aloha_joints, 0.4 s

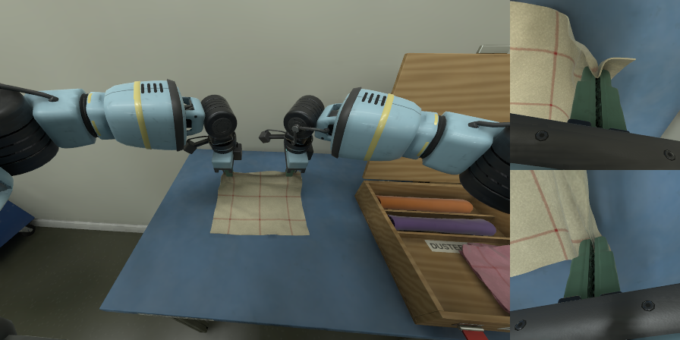R joints 127 17 -99 80 -93 78 -31, 613 -67 84, 22 1 -97, 97 7 22, 3. L joints 134 25 -108 88 92 -74 -24, 597 122 84, 22 2 -98, 97 6 22, 2. Torso joints 380. Base. Head 5 42. Camera 207 7 449, 74 6 -67, 9 -100 0
[2.331, 0.433, -1.888, 1.541, 1.604, -1.286, -0.413, 0.02, 2.215, 0.303, -1.730, 1.388, -1.617, 1.366, -0.540, 0.02, 0.380, 0.000, 0.000, 0.000, 0.086, 0.732]

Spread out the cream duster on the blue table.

[2.398, 0.519, -1.933, 1.913, 1.339, -1.247, -0.064, 0.04, 2.264, 0.427, -1.780, 1.800, -1.855, 1.310, -0.202, 0.05, 0.380, 0.000, 0.000, 0.000, 0.084, 0.732]
